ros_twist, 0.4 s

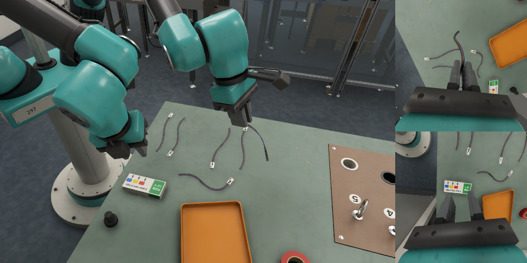R 720 -135 968, -9 33 -94, 73 67 17, 29. L 853 68 990, 29 7 -95, 7 -100 -6, 9. Camera 1084 -345 1400, -47 54 -70, 76 65 -1

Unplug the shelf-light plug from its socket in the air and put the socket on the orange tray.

right_twist: {linear: {x: -0.123, y: -0.127, z: 0.056}, angular: {x: -0.37, y: -0.19, z: 0.55}}
right_gripper: {position: 0.029}
left_twist: {linear: {x: 0.036, y: -0.190, z: -0.021}, angular: {x: 0.31, y: -0.27, z: -0.60}}
left_gripper: {position: 0.000}
